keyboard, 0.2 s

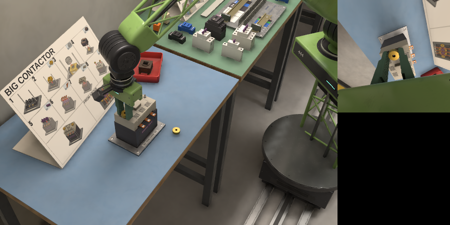R -126 895 864, 0 100 0, -79 0 62, 24. Base. Camera 1024, 1 71 70, 100 -1 0

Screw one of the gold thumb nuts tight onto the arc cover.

> s1 e18 x12
